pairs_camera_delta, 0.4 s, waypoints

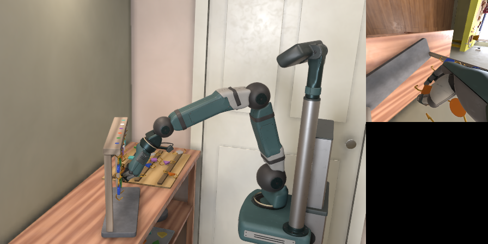R -216 192 1502, -64 42 64, -24 69 -68, 15, tips 15 25 124, 15 67 125, 7 43 68. Base. Camera 798, 3 -95 -30

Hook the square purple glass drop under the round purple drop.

position x=+3 y=-1 z=-1 grip=+4 thumb thumb_x=+0 thumb_y=-3 thumb_z=+0 index index_x=+0 index_y=+4 index_z=+0 middle middle_x=+0 middle_y=+0 middle_z=+1 | base forward=+0 left=+0 turn_left=+0.0
